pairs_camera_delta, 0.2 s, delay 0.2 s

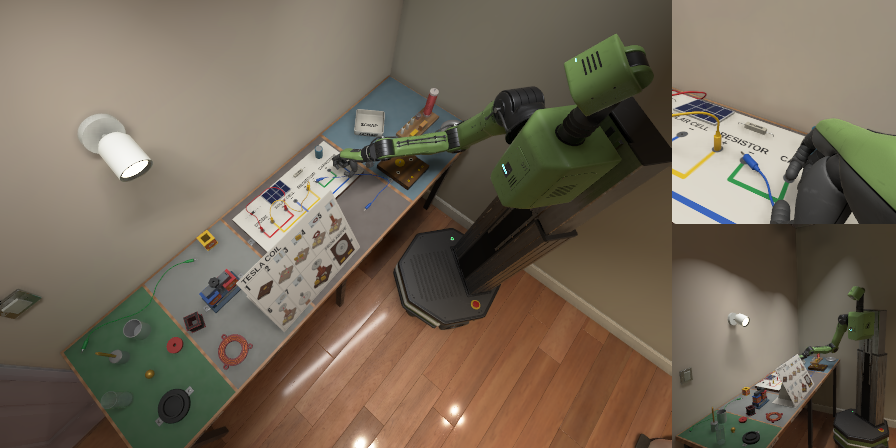R 20 -210 1403, -35 61 71, -78 -61 15, 13, tips 17 27 106, 17 67 108, 6 43 74, -10 40 66. Base. Camera 1238, 1 -44 -90

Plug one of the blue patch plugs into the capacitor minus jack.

position x=-50 y=+0 z=+11 rotation rx=-7.7 ry=+3.4 rz=+7.7 grip=+1 thumb thumb_x=+0 thumb_y=+0 thumb_z=+0 index index_x=+0 index_y=+0 index_z=+0 middle middle_x=+0 middle_y=+0 middle_z=+0 ring ring_x=+0 ring_y=+0 ring_z=+0
